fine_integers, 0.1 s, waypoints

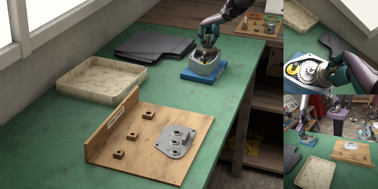R 548 -204 107, 3 1 -100, 100 -1 3, 7, tips 14 34 124, 24 56 126, 6 57 125, -10 43 55, -22 42 50. Camera -77 1358 770, 45 -76 -47, -86 -51 1
54797,-20392,10716,22142,21990,440,725,1360,3437,12403,2396,5605,12563,577,5718,12531,-1008,4337,5543,-2182,4161,5050

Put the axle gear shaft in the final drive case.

54870,-20195,10691,22276,21744,405,0,1541,5460,11622,2087,4276,11995,555,4754,12051,-1041,4281,5559,-2087,4029,5179
